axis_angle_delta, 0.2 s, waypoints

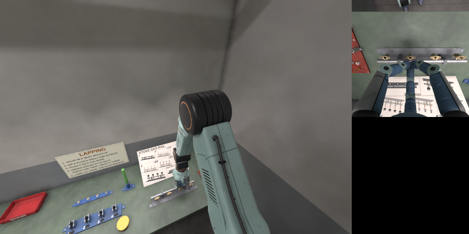R 339 -136 105, 0 0 -100, 76 65 0, 1, tips 0 -8 146, 7 4 146, -8 5 146. Base. Camera 41 152 800, 67 -56 -49, -64 -77 0

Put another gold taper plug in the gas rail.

position: 0.0 0.0 -0.5; rotation: -0.29 -0.96 0.02 0.1; gripper: 0.0; thumb: 0.0 0.8 -0.4; index: -1.0 -0.5 -0.6; middle: 1.0 -0.7 -0.6
